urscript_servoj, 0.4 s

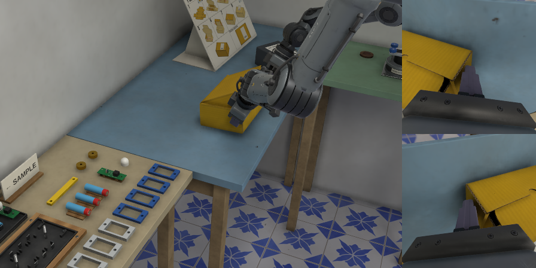R joints 8 20 0 59 -54 -30 33, 468 -289 60, 30 41 -86, -25 90 34, 0. L joints 17 11 -61 69 -9 -39 76, 436 -37 59, 40 -31 -86, 1 94 -34, 0. Torso joints 724. Base. Camera -173 1222 913, 42 -73 -54, -85 -52 4
servoj([0.1365, 0.3573, 0.0043, 1.0334, -0.9451, -0.5318, 0.5717]) # right
rq_move(255) # right
servoj([0.2937, 0.1888, -1.0659, 1.2046, -0.1520, -0.6877, 1.3186]) # left
rq_move(255) # left
set_torso([0.724])
set_base([0.000, 0.000, 0.0000])

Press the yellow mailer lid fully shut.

servoj([0.2965, 0.3513, -0.0160, 0.9194, -1.1173, -0.6963, 0.7326]) # right
servoj([0.3313, 0.1296, -0.8527, 1.1655, -0.5126, -0.7694, 1.4362]) # left
